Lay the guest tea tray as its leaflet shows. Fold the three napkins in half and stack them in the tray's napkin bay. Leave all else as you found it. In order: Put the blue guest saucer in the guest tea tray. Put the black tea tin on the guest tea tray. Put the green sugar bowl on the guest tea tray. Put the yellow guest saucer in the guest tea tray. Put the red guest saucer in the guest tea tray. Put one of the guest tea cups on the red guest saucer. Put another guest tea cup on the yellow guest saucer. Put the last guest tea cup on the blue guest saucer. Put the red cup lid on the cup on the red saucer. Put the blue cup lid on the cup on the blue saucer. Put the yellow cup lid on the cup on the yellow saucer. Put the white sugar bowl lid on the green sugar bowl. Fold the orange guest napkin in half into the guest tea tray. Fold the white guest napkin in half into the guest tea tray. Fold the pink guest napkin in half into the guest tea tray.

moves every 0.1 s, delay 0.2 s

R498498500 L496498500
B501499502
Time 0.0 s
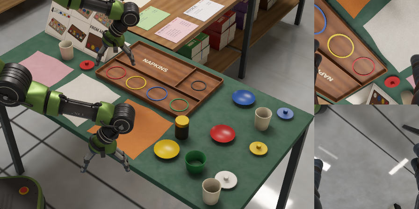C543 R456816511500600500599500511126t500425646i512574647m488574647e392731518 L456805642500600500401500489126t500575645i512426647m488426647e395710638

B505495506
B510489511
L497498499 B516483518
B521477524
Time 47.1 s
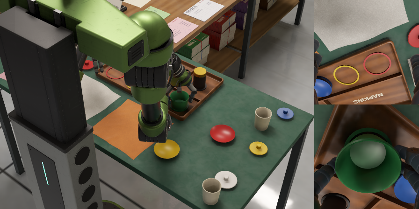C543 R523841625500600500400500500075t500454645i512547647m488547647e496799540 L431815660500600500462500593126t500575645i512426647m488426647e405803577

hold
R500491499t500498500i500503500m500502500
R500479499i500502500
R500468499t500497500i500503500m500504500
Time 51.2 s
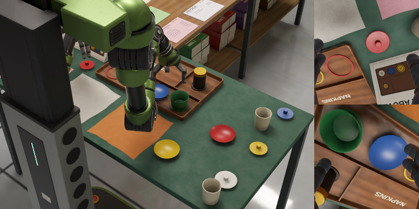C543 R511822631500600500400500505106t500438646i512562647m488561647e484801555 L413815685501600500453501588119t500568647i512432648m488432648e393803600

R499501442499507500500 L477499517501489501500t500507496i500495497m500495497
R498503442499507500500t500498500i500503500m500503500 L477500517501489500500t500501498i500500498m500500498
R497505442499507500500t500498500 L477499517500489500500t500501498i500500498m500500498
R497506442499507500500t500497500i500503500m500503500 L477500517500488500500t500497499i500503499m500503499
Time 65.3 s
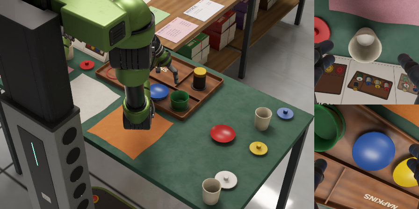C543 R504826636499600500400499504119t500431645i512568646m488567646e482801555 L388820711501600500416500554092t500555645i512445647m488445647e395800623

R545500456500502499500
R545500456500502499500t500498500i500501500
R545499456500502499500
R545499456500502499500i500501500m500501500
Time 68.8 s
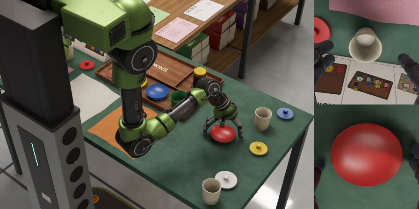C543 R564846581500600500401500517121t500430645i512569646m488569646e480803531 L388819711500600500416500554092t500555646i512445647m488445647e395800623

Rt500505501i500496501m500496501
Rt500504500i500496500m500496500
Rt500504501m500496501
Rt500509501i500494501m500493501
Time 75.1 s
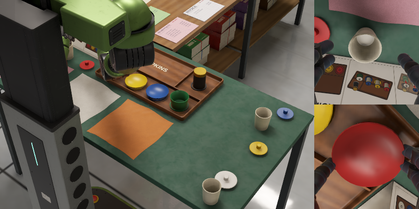C543 R451838681500600500401500489090t500447646i512554647m488553647e460774597 L388820711501600500416500554092t500555645i512445647m488445647e395800623

R501506499501501500500t500508501i500493501m500494501
R501506499t500506501i500495501m500496501
R501507498t500504500i500496500m500497500
R501507498t500506500i500494500m500496500
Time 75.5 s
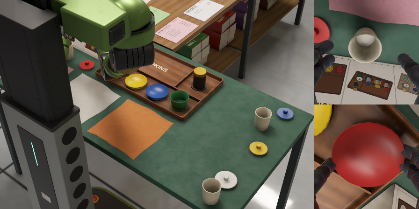C543 R452840681500600500401500489089t500447646i512554646m488553647e460774597 L388820711501600500416500554092t500555645i512445647m488445647e395800623

R500507498t500510500i500491501m500493500
R500506499
R500506499t500507500i500494501m500495500
R500504499t500505500i500496500m500497500
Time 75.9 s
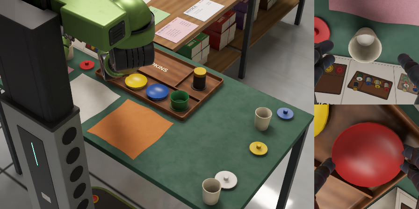C543 R452843681500600500400500490089t500447645i512554646m488553647e460774597 L388820711501600500416500554092t500555645i512445647m488445647e395800623

Rt500503500i500497500m500498500
Rm500499500
Rt500502500i500497500
Ri500498500
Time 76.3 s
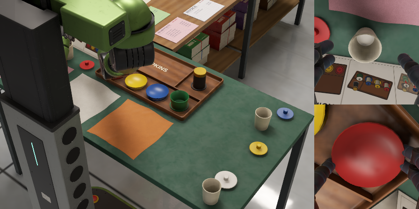C543 R452845681500600500401500490089t500447645i512554646m488553646e460774597 L388820711501600500416500554092t500555645i512445647m488445647e395800623

Rm500499500
Rt500501500i500499500
Rm500499500
Rt500499500i500501500m500501500
Rt500498500i500502500m500503500
Rt500496500i500504500m500504500
Rt500493500i500506500m500506500
Rt500492500i500507500m500507500
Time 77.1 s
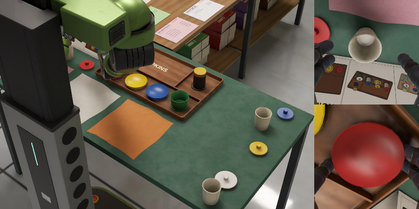C543 R452845681500600501400500490093t500445645i512556646m488555646e460774597 L388820711501600500416500554092t500555646i512445647m488445647e395800623

Ri500504500
Rm500503500
Rt500499500
hold
hold
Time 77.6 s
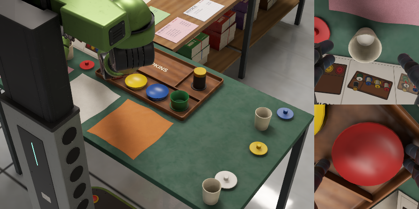C543 R452845681500600501400500490108t500436645i512562646m488562646e460774597 L388820711501600500416500554092t500555645i512445647m488445647e395800623

R500490498
R501479498 L501500499500501500500
R502464497 L501501499
R505455493499499500500t500501500i500499500m500499500 L501502500500502501500
R514458481499498500500 L501503500
R525467466499497500500t500503500 L501503500500502500500
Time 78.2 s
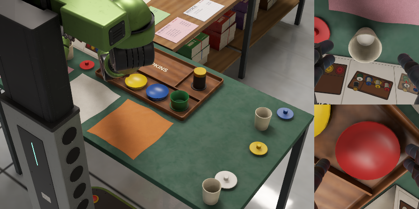C543 R452840681500600501400500490108t500436645i512562646m488562646e461775596 L388820711501600500416500555092t500555646i512445647m488445647e395800623

R534480454500496500500t500501500i500499500m500499500 L502503500500502500500
R539489448500496500500t500501500i500499500m500499500 L502503500500503500500
R540495445499496500500 L502503500
R541498445499496499500t500501500i500498500m500498500 L501503500500503500500
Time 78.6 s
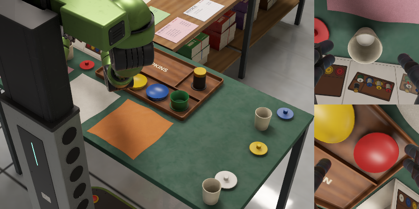C543 R458828673500600500401500487105t500439645i512561646m488561646e465784588 L388821712500600500418500557092t500555645i512445647m488445647e395800623

R540499445499496499500 L501503500
R541499446500496499500t500502500 L501503500500502500500
R540498445500496500500 L501503500500502500500
R541498445500496500500i500499500m500499500 L501503500500503500500
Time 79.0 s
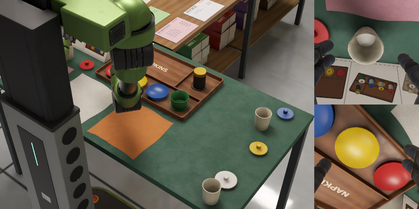C543 R472826655500600500402500483103t500439645i512560646m488560646e472795571 L389822712500600500419500559092t500555645i512445647m488445647e395800623

R540497445499497500500 L501503500
R540498445i500498500m500498500 L501503499500502500500
R538497445499504499500 L501503500500502500500
R538498444499510499500t500501500 L501503500500502500500
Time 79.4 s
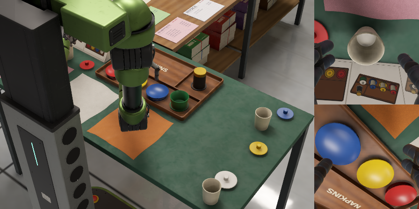C543 R485826638499600501402500478101t500440645i512559646m488559646e478801554 L389824713500600499421500561092t500555645i512445647m488445647e395800622

R537497444500515499500 L501503500500503500500
R537498444500517500500 L501503500
R537498444500517500500 L501504499
R537498443499517500500t500501500i500499500m500499500 L501505499
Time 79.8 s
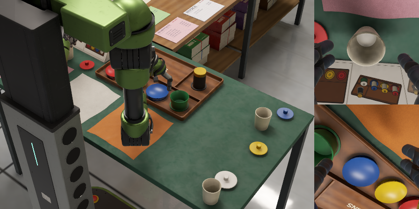C543 R498825620500600500401500486099t500441645i512558646m488558646e481803538 L390825713500600499422500563092t500555645i512445647m488445647e395800622

R537497443499517499500 L501505499
R536497443499517499500t500502500 L501505500
R536497444499516499500m500499500 L500505500
R536497444500516499500i500499500 L500505500t500499500
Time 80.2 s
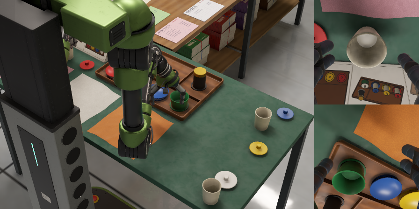C543 R510824602499600500400499506098t500442645i512557646m488557646e480803525 L390827713500600499423501564092t500555645i512445647m488445647e395801622

R536497444500517499500 L500505499i500501500m500501500
R536498443500517499500t500500501 L500505499
R533498444499518499500 L500506499
R530499444499519499500 L500506499t500499500
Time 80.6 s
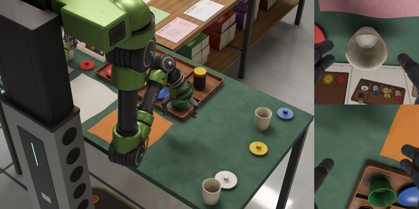C543 R523823584499600501403499524096t500443645i512557646m488557646e474802515 L390829713500600499423501564092t500555645i512446647m488446647e395801621

R525498446499521499500 L500506499t500500501
R522499446499523499500 L500505499t500501500
R519499447499524499500 L500505499t500501500
R518499447499525500500 L500505499
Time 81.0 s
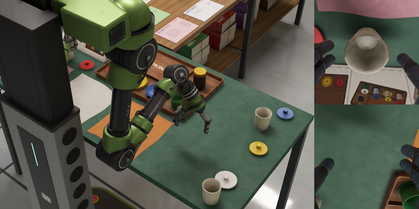C543 R533823566499600501410499544096t500443646i512556646m488556646e464800514 L390831713500600499423501564091t500554646i512446647m488446647e395801621

R517499447499525500500 L500506499t500496500i500504500m500504500
R517499447499525500500 L499506499t500500499i500501500m500501500
R517499446499525499500 L499506499t500494500i500504500m500504500
R516499446499525499500 L499505499t500501500i500499500m500499500
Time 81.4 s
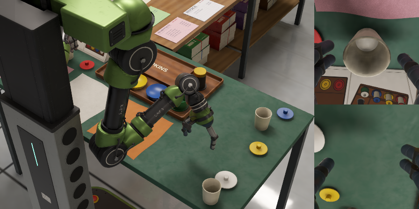C543 R539823549499600501426499567096t500443646i512556646m488556646e459800518 L390833713500600499423501564091t500554646i512447647m488447647e395801620

R514500445499525499500 L500505499
R513500445499524500500 L500505499t500502500i500499500m500499500
R510501444499524500500 L500505499
R508501444499524500500 L500505499
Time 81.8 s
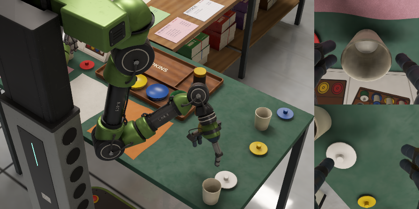C543 R544822531500600501448499585096t500443646i512556646m488556646e459801527 L390835713500600499423501564087t500553646i512448647m488448647e395801619

R505501448499523500500 L500505499
R503501454499520500500 L500504499
R502501464499515500500 L500503499
R502501473499511500500 L500502499
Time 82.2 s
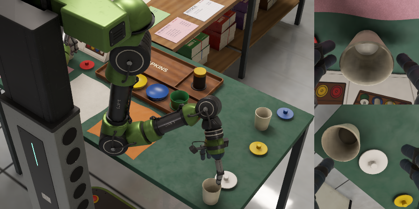C543 R547823514500600501472499596096t500443646i512556646m488556646e464802533 L390837713500600499423501564088t500553645i512448647m488448647e395801619

R501501484
R501500492
hold
hold
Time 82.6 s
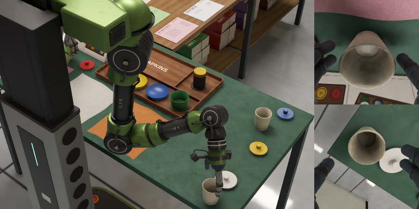C543 R548823504500600501487499599096t500443646i512556646m488556646e468803534 L390838713500600499423500564088t500553645i512448647m488448647e395801619

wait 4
R499501500
hold
hold
hold
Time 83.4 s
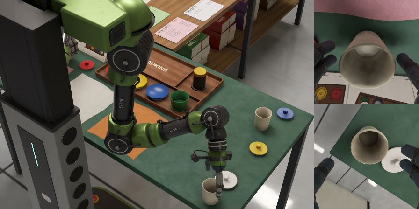C543 R548823503500600500487500599096t500443646i512556646m488556646e469803534 L390838713500600499423500564088t500553645i512448647m488448647e395801619

Lt500496500i500504500m500504500
Lt500488500i500512500m500512500
Lt500488500i500512500m500512500
Lt500488500i500512500m500512500
Lt500497500i500502500m500502500
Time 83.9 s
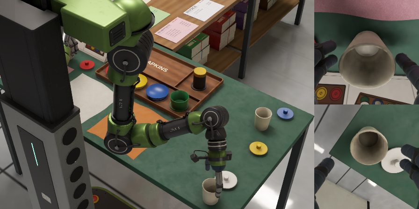C543 R548823503500600500487500599096t500443646i512556646m488556646e468803534 L390838713500600499423500564081t500550646i512451647m488451647e395801619

Lt500496500i500503500m500503500
Lt500497500i500503500m500503500
Lt500495500i500505500m500505500
Lt500499500i500505500m500505500
Lt500499500i500501500m500501500
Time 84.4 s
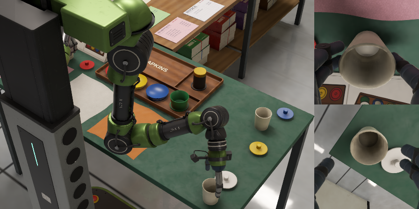C543 R548823503500600500487500599096t500443646i512556646m488556646e468803534 L390838713500600499423500564061t500539646i512461647m488461647e395801619

Lt500495499i500503499m500503499
Lt500490498i500506499m500506499
Lt500488498i500507499m500508499
Lt500488498i500509499m500510499
hold
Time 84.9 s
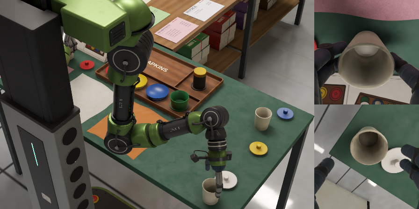C543 R548823503500600500487500599096t500443646i512556646m488556646e468803534 L390838713500600499423500564055t500536645i512465646m488464646e395801619

hold
R499501499500501500500t500501500i500499501m500499501 L499490499501501500500
R499503499t500499500i500498501 L500481499501502500500
R498505500500502500500t500503500i500495501m500496501 L503468497501504500500
R498507500500502500500t500502500i500498500m500498500 L509461494501506500500
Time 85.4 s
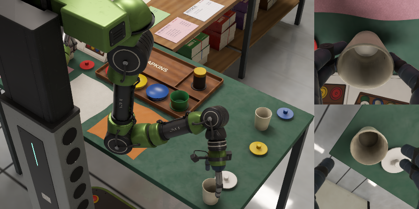C543 R548823503500600500488500599096t500443646i512556646m488556647e468803534 L390837713500600500423500564053t500535645i512465646m488464647e395801619

R497509501500503500500t500504500i500498500m500498500 L523466486500507500500
R497510501500503500500t500501500i500501500 L536477478500508501500
R497511501500503500500 L546489472500508501500
R498511501m500501500 L550495470500508500500
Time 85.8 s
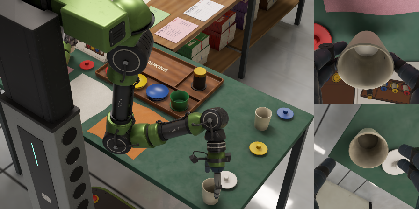C543 R547826504500600500490500600091t500445646i512553647m488554647e467802535 L394826711500600501428500569053t500535645i512465646m488464647e396801619

R499511500m500500499 L552499469500508499500
R499511500i500501500m500501500 L552500469499508499500
R499511499t500504500i500498500m500498500 L552500469499508500500
R499511499t500501500i500499500m500499500 L552499469499508500500
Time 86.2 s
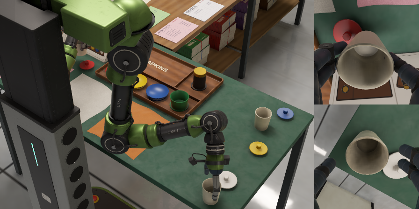C543 R547829504500600500493500600091t500445646i512554647m488554647e466802535 L411824702499600501434499576053t500535645i512465646m488464647e397802613

R499511499t500503500i500498500m500496500 L552499469500508500500
R499510500t500499500m500499500 L552500469500508499500
R499510500 L552500469500508499500
R500510500 L551501470499508499500
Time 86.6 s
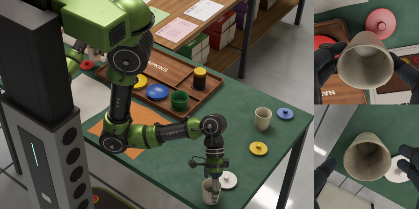C543 R547833504500600500493500600087t500448646i512553647m488552647e464802535 L428824692499600501442498581053t500535645i512465646m488464647e399803609

R500510499 L545506475499506499500
R500509499i500501500 L537512481499505499500
R499506499i500500499 L525516488
R499504499 L515516493
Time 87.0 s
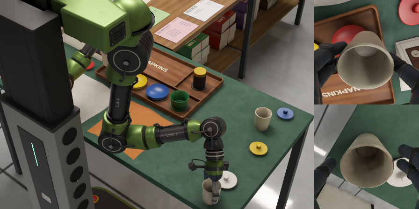C543 R547837504500600500493500600088t500447646i512552647m488552647e463802535 L445826683499600501449499586053t500535645i512465646m488464647e401803608

L507511497
R499501500500501500500
L500501499
hold
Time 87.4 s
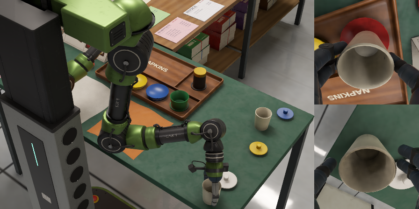C543 R547838504500600500493500600088t500447646i512552646m488552647e463802535 L450830681499600500450500587053t500535645i512465646m488464647e402803607

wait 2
L499500500
L500502500
L500504500
L501505499
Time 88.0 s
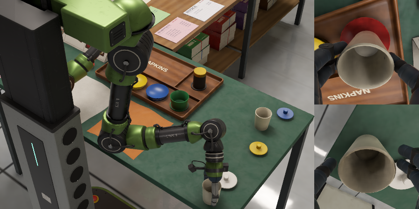C543 R547838504500600500493500600088t500447646i512552646m488552647e463802535 L450831681500600500450500587053t500535645i512465646m488464647e402803607

L500506499
L500506499
L499506499
L499505500
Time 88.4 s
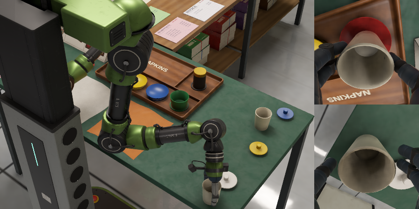C543 R547838504500600500493500600088t500447646i512552646m488552647e463802535 L451833680500600500450500587053t500535645i512465646m488464647e401803607

L499505500
L499505500
L499506499
L500506499
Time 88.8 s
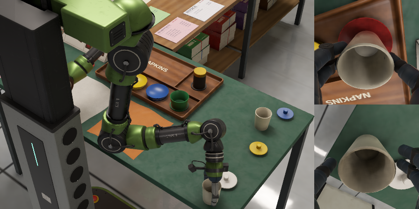C543 R547838504500600500493500600088t500447646i512552646m488552647e463802535 L451835681500600500450500587053t500535645i512465646m488464647e401803607

hold
L499499499
hold
hold
